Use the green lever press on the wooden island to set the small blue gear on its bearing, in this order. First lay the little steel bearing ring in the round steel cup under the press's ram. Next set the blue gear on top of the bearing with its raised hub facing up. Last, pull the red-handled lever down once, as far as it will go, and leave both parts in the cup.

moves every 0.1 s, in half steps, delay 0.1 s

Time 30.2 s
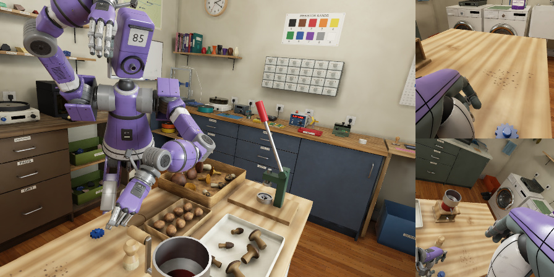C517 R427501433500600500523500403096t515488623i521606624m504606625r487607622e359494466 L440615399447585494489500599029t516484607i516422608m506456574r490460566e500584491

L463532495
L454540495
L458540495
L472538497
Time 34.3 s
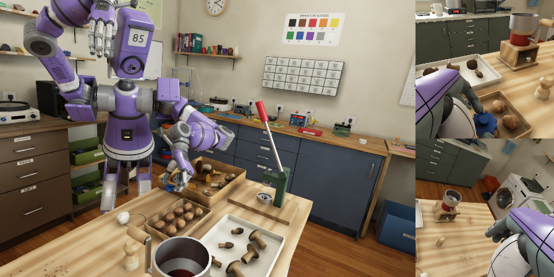C517 R427501433500600500523500403096t515488623i521606624m504606625r487607622e359494466 L480602430465583457424502565019t517477607i517431608m506455563r490458556e525580524

L591502564500462500500
L591500564500462500500
L591500564500462500500e522432569
L591500564498462501500
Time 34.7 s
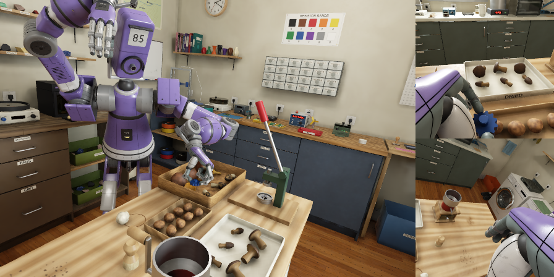C517 R427501433500600500523500403096t515488623i521606624m504606625r487607622e359494466 L500602443478583448409502541019t517477607i517431608m506455563r490458556e531571540

L590500563498464501500
L591500564500464500500
L588500563500462500500
L591500564500460500500
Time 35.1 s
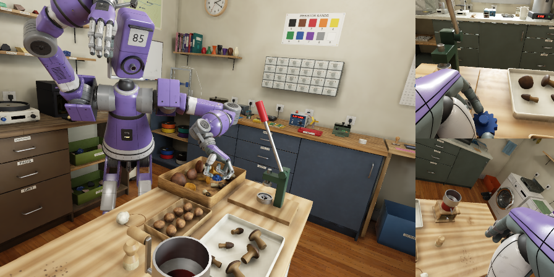C517 R427501433500600500523500403096t515488623i521606624m504606625r487607622e359494466 L520602456492582443401502516019t517477607i517431608m506455563r490458556e533554553

L592504562500462500500
L592510557501464502500
L590528543500468500500
L586542529500472500500t500494498i501509496r500499500
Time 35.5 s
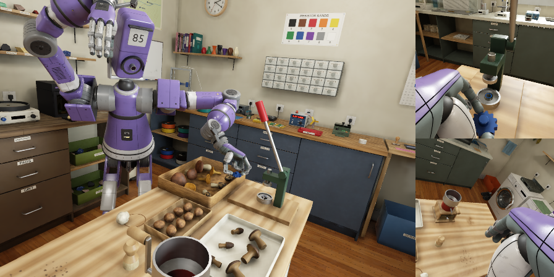C517 R427501433500600500523500403096t515488623i521606624m504606625r487607622e359494466 L540603469508582443401501488019t517477607i517431608m506455563r490458556e532540560

L572546518500478500500
L551536510500484500500
L526520504
hold
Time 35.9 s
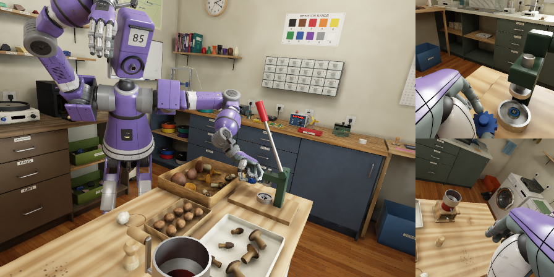C517 R427501433500600500523500403096t515488623i521606624m504606625r487607622e359494466 L556611473517582445404500472019t517477607i517431608m506455563r490457556e532542560

L500500500
hold
L501502497
L512504483
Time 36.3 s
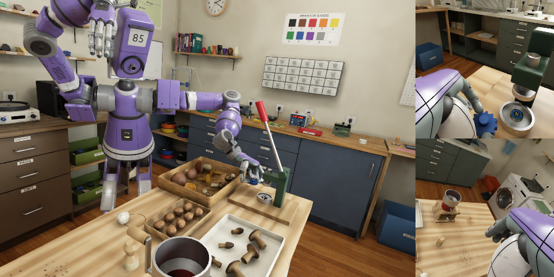C517 R427501433500600500523500403096t515488623i521606624m504606625r487607622e359494466 L557612473517582445404501471019t517477607i517431608m506455563r490457556e533542559

L525508467500498500500
L529510456
L530512454
L530510454
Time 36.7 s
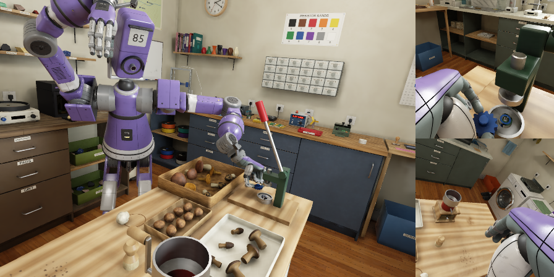C517 R427501433500600500523500403096t515488623i521606624m504606625r487607622e359494466 L562614466517582445405500470019t517477607i517431608m506455563r490457556e533550556

L528510461
L519512474
L508514488
L501510497
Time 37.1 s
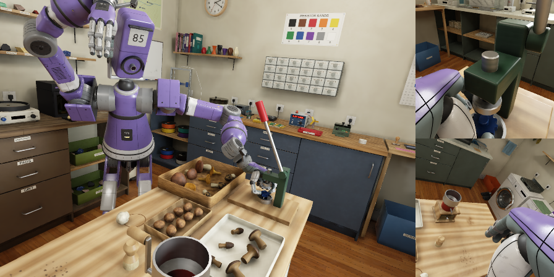C517 R427501433500600500523500403096t515488623i521606624m504606625r487607622e359494466 L566617459517582445405500470019t517477607i517431608m506455563r490457556e533560551

hold
hold
L500502500t500497499i501504498
Lt499500500i500501500
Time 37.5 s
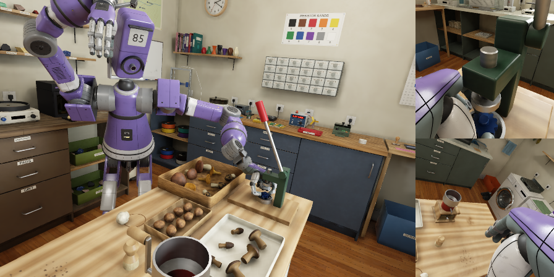C517 R427501433500600500523500403096t515488623i521606624m504606625r487607622e359494466 L566617459518582445405501470019t517477607i517431608m506455563r490457556e533561551

L500500500t500501500i500499500
Lt500502500i500498500
Lt500503500i500498500
L500500500498500501500t499503500i499497500
Lt499506500i499493499m500501504r500502504
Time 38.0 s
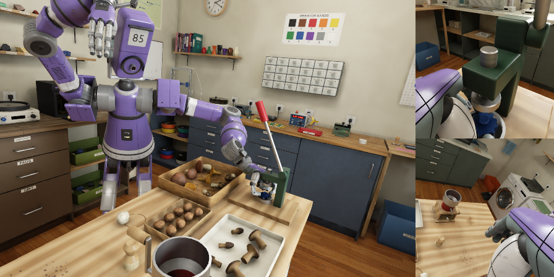C517 R427501433500600500523500403096t515488623i521606624m504606625r487607622e359494466 L566617459518582445405500470023t517480607i517429608m506455563r490457556e533561551

Lt499504500m500501507r500501505
Lt500502500i500496500m500502507r500501505
Li500499500m500500506r500501505
L496496506m500500504r500501504
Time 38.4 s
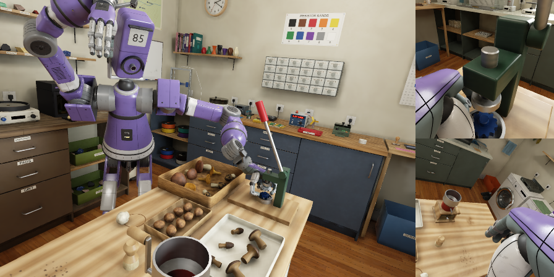C517 R427501433500600500523500403096t515488623i521606624m504606625r487607622e359494466 L566617459517581444405500470029t516484607i516422608m506457570r490458561e533561551

L490490516m500499503r500501504
L479484531
L466482546m500500501
L459474556
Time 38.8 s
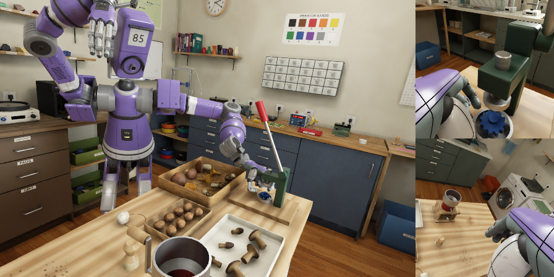C517 R427501433500600500523500403096t515488623i521606624m504606625r487607622e359494466 L563615463518581444405500470029t516484607i516422607m506456574r490459566e533556553

L460460558
L466456551
L472460541e486438528
L481472526
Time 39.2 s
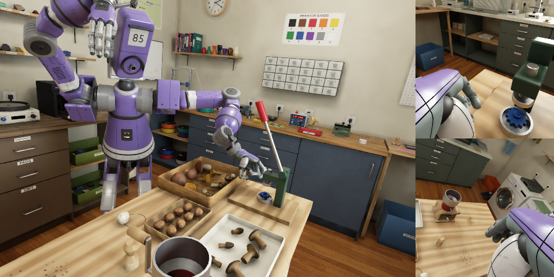C517 R427501433500600500523500403096t515488623i521606624m504606625r487607622e359494466 L556607475518581444405500470029t516484607i516422607m506457574r490459566e532539560

L492486510
hold
hold
hold
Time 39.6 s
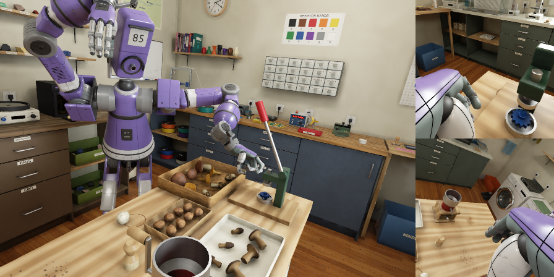C517 R427501433500600500523500403096t515488623i521606624m504606625r487607622e359494466 L554605477517581444405500470029t516484607i516422607m506457574r490459566e531534563

Lt500500501i500499502m500500501
Lt501504508i500493511m500499512r500501505
Lt501513515i501483517m499488533r499500525
Lt498523515i503478514m498461547r498474550
Lt498523508i505484506m498441537r498446550
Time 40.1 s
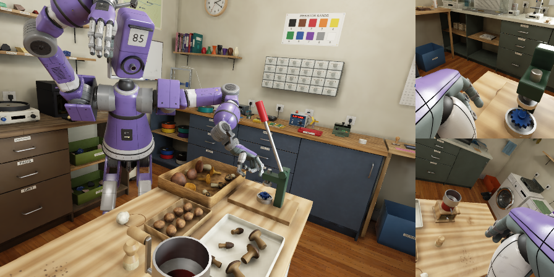C517 R427501433500600500523500403096t515488623i521606624m504606625r487607622e359494466 L554605477517581444405500470047t517492619i516408623m505452598r489462582e531534563

Lt499514501i502494501m499449517r498436528
Lt500507499i502496499m500476502
Lm500491499r500481498
Lr500494499
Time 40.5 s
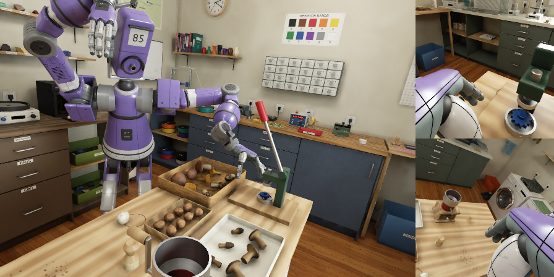C517 R427501433500600500523500403096t515488623i521606624m504606625r487607622e359494466 L554605477517581444405500470096t515512623i520396625m504397625r487397622e531534563

L502490504499506498500t500493502i501507501m500505500r500506500
L503472507498514495500t500488502i500512501m500512500r500511500
L504454514494524492500t500485502i500512501m500512500r500511500
L504442518491532489500t500490500i500511500m500511500r500511500
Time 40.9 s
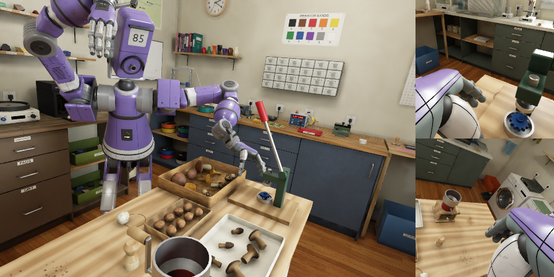C517 R427501433500600500523500403096t515488623i521606624m504606625r487607622e359494466 L554601478516580442403502477086t515505624i521404626m504404625r487403622e529530565

L505432520490536487500i500504500m500505500r500504500e453436561
L505432520492536488500i500503500m500505500r500504500e453466572
L505432522492536488500t499498498i500502500m500502500r500503500e451484577
L505434522491536489500t500497501i500506500m500504500e453492570
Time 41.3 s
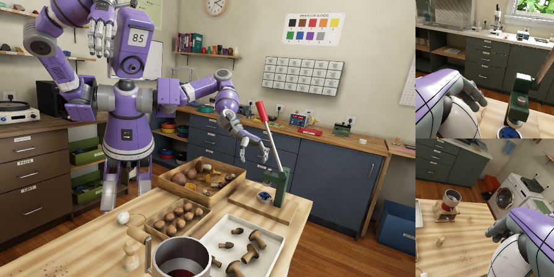C517 R427501433500600500523500403096t515488623i521606624m504606625r487607622e359494466 L555587481506575434401510502070t515496625i521411626m504412625r487410622e521518576

L507432521490536487500t500499500i500501500m500501500r500501500
L506432519490536487500t500494500i500501500m500502500
L505432515492536486500t500487499i500504500m500503500
L503434512491536489500t500501500i500499500m500499500
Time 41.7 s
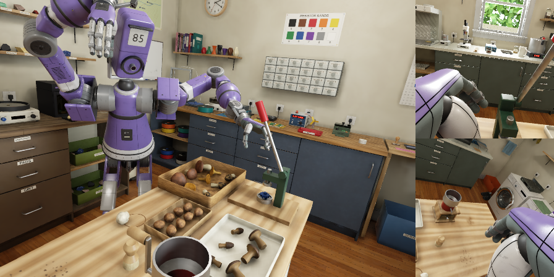C517 R427501433500600500523500403096t515488623i521606624m504606625r487607622e359494466 L556573486495570429405520526062t515491625i521414626m504414625r487412622e511516589

L502434505491538489500t500505500
L504436498491538489500
L502436490490536487500
L501438482490536487500
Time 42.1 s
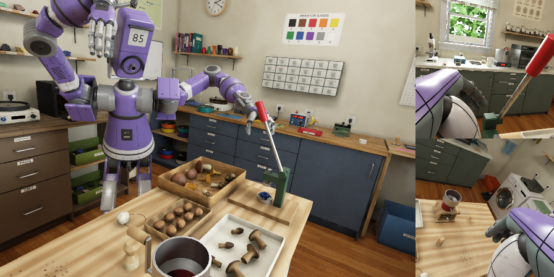C517 R427501433500600500523500403096t515488623i521606624m504606625r487607622e359494466 L556559486482567428418530548065t515493625i521413626m504413625r487412622e507514593

L499438474490536487500
L498442466491536489500
L496440458491536489500
L496444451491536489500e543520459
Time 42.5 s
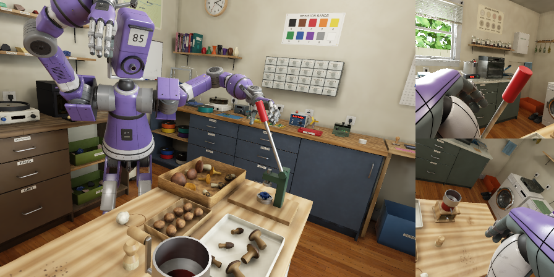C517 R427501433500600500523500403096t515488623i521606624m504606625r487607622e359494466 L555545480469564430436541566066t515494625i521413626m504413625r487412622e511516589

L496444447490536487500
L496446447490534487500
L496452453491530489500
L497462464492524493500
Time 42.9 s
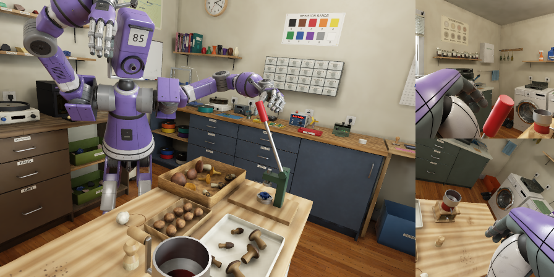C517 R427501433500600500523500403096t515488623i521606624m504606625r487607622e359494466 L554534470457563435459550576066t515494625i521413626m504413625r487412622e520519579

L498476477496516495500
L500490489
hold
L500498500
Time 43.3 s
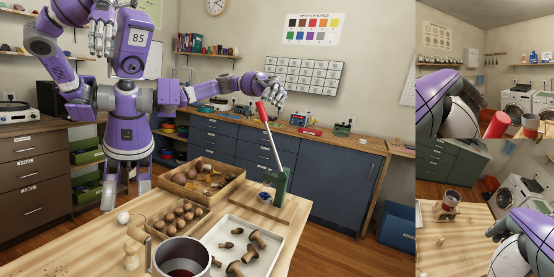C517 R427501433500600500523500403096t515488623i521606624m504606625r487607622e359494466 L553530466452563438468553579066t515494625i521413626m504413625r487412622e525522571

hold
L492510493t500495500i500504500m500506500r500505500
L479528479t500490500i500510500m500511500r500511500
L468542468498500501500t500489500i500511500m500512500r500511500
L462550464t500490500i500511500m500512500r500512500
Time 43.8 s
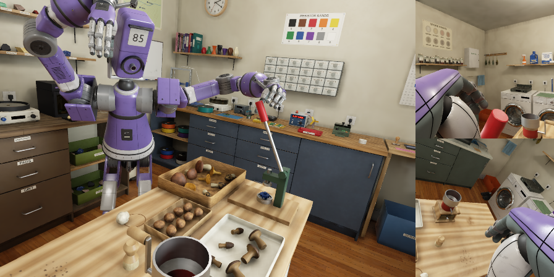C517 R427501433500600500523500403096t515488623i521606624m504606625r487607622e359494466 L551532464453563438468553578057t515489625i521417626m504418625r487417622e525522571

L457552473498500496500t500490500i500512500m500512500r500513500
L455554492498502490500t500490500i500506500m500505500r500506500
L448558510494506483500t500495500i500507500m500505500r500506500
L442564526492508473500t500496500i500500499
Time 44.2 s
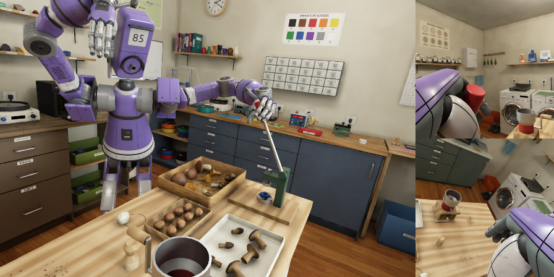C517 R427501433500600500523500403096t515488623i521606624m504606625r487607622e359494466 L542543459454563437470555578030t515477625i521431626m504432626r487431622e525526573

L439572534491510467500t500498499i500503499m500501499r500507500
L442580537492510464500t500494498i500504499m500501499
L451584533495508465500t501491497i500507499m500502499e485540540
L456592529494508463500t501491498i500506499
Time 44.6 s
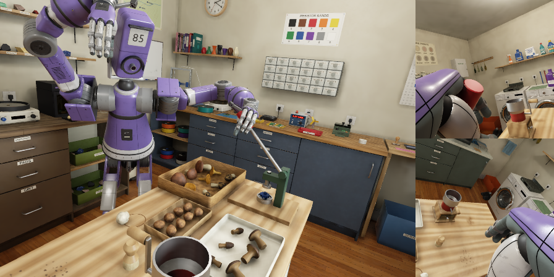C517 R427501433500600500523500403096t515488623i521606624m504606625r487607622e359494466 L531557465464568436488565575023t515472624i521434625m504434625r487437622e523532582

L465596525494508463500i500504499
L474600520494506463500t500495499i500504499m500503499r500502500
L481600515495506465500t499508502i500495501m500499501r500496500
L487600510495504465500i500494502m500498501
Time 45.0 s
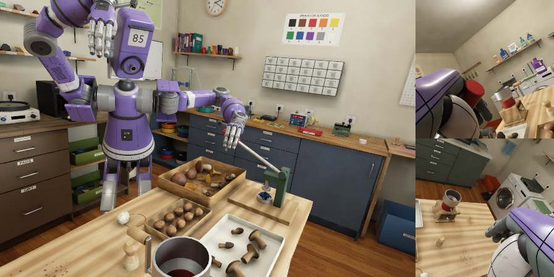C517 R427501433500600500523500403096t515488623i521606624m504606625r487607622e359494466 L524577471480572433509569571010t516463622i521439624m504436624r487439622e520543588

L494592507497504469500i500493502
Re500498500 L502576504497502475500e497550499
L503562501497502479500
L504546498497500484500i501500500
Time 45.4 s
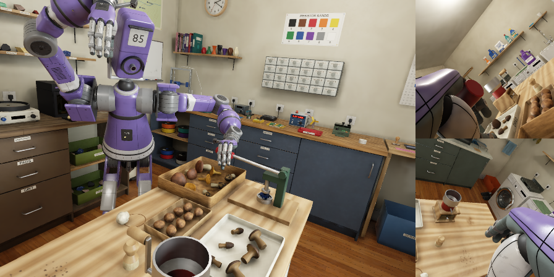C517 R427501433500600500523500403096t515488623i521606624m504606625r487607622e359494466 L523595472494572431527568568023t515472624i521432626m504435625r487435622e520554589

L502532499498500490500i501501500
Li500502500
L503510503
Li500504499r500500499
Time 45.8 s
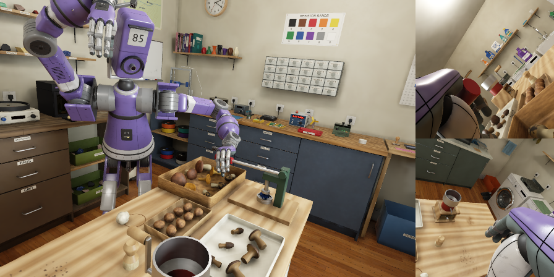C517 R427501433500600500523500403096t515488623i521606624m504606625r487607622e359494466 L523601472500571429532567567024t515472624i522431626m504435625r487434622e520558589

Li500505499
L503494501500500504500t500506500i500498499m500494500r500494499
L501468502501500513500t500512500i500490499m500488500r500488500
L501434502504498523500t500516500i500482499m500484500r500484501
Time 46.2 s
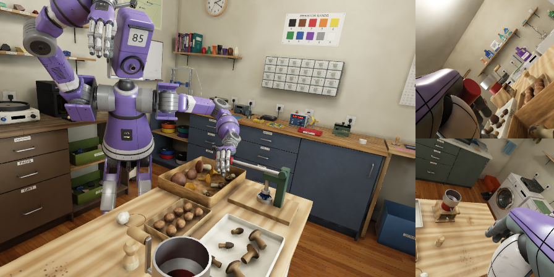C517 R427501433500600500523500403096t515488623i521606624m504606625r487607622e359494466 L523601472499572430531567568025t515473624i521432625m504433625r487433621e520557589

L502408499506498532500t500518500i500476499m500483500r500482500
L508398494506496537500t500518500i499475498m500482500r500483500
L514396487504496538500t500518500i499477497m500482500r500484500
L521398484504494538500t500518499i499476494m500482500r500485500e504450485
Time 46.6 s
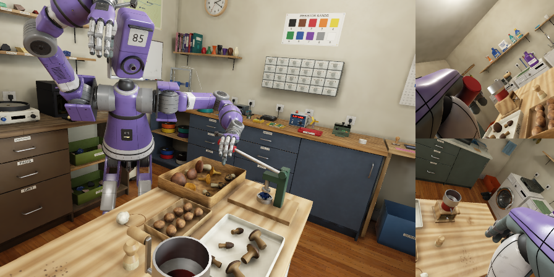C517 R427501433500600500523500403096t515488623i521606624m504606625r487607622e359494466 L523584472486573433516568571069t515494624i521406624m504413625r487412622e520545589

L528402479504494538500t500513499i500483494m500487500r500486500e507458481
L535404475507494539500i500492497e510458474
L541410470507492539500i500502501e513460466
L547418468505492535500i500507504
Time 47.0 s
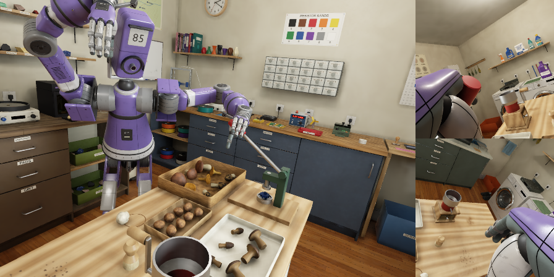C517 R427501433500600500523500403096t515488623i521606624m504606625r487607622e359494466 L528564468469570436495566575096t515512623i520382618m504394626r487394622e522535585

L551424466504492533500i500509504
L550436469504492529500i500510504
L543450474504492524500i501510503
L536456484503494516500i501508503
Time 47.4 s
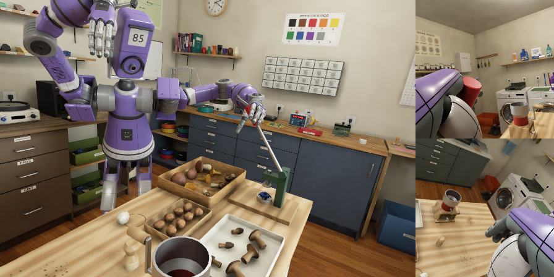C517 R427501433500600500523500403096t515488623i521606624m504606625r487607622e359494466 L538548461457565437476559577096t515512623i520392623m504394626r487393622e525528576

L535452495503496512500i501508502
L529446511501496508500i500507502
L523432531i500503501
L505424544i500494499
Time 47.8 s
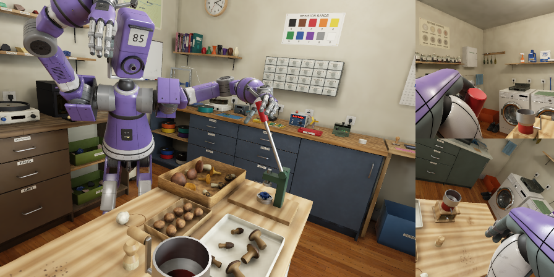C517 R427501433500600500523500403096t515488623i521606624m504606625r487607622e359494466 L545538460452562438468553578096t515512623i521402626m504394626r487393622e525524572

L478416549i500492498
L460418547i500494498
L452420544e456462539
L455428540i500497499
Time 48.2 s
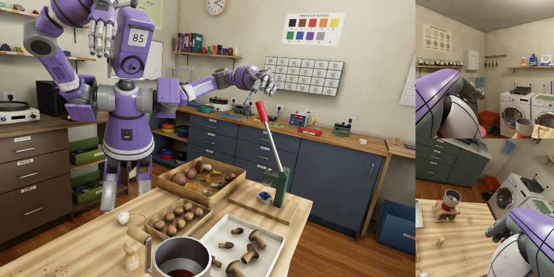C517 R427501433500600500523500403096t515488623i521606624m504606625r487607622e359494466 L543521469453562437467554578096t515512623i521397625m504394626r487393622e518515578

L464444532
L478466519
L491484509
hold
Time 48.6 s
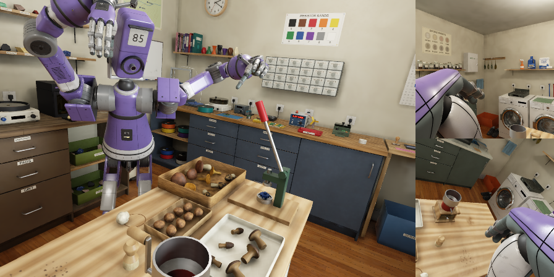C517 R427501433500600500523500403096t515488623i521606624m504606625r487607622e359494466 L535509476453562437467554578096t515512623i521395624m504394626r487393622e511509584

hold
hold
hold
hold
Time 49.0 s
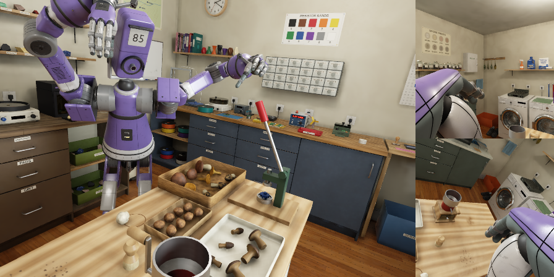C517 R427501433500600500523500403096t515488623i521606624m504606625r487607622e359494466 L535509476453562437467554578096t515512623i521395624m504394626r487393622e511509584

hold
hold
hold
hold
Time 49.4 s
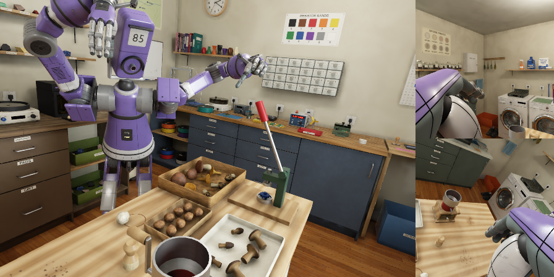C517 R427501433500600500523500403096t515488623i521606624m504606625r487607622e359494466 L535509476453562437467554578096t515512623i521395624m504394626r487393622e511509584

hold
hold
hold
hold
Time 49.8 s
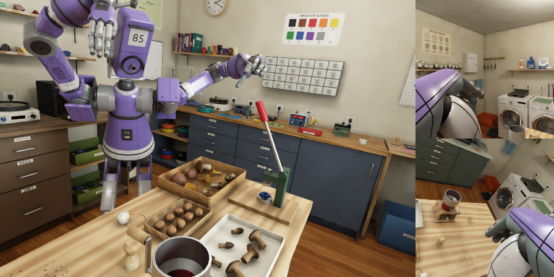C517 R427501433500600500523500403096t515488623i521606624m504606625r487607622e359494466 L535509476453562437467554578096t515512623i521395624m504394626r487393622e511509584

done
